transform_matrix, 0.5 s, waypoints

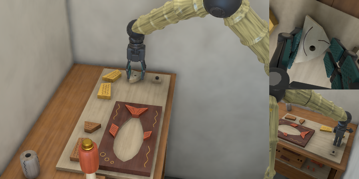R 535 -717 51, 0 0 -100, -84 54 -1, 52. Base. Camera 1125 466 906, -36 -73 -58, -90 44 0
matrix: -0.540 -0.842 0.005 0.535 -0.842 0.540 -0.003 -0.717 0.000 -0.006 -1.000 0.051; gripper: 0.052
base: 0.000 0.000 0.000

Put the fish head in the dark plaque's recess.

matrix: -0.222 -0.975 0.002 0.557 -0.975 0.222 -0.005 -0.683 0.005 -0.003 -1.000 0.096; gripper: 0.043
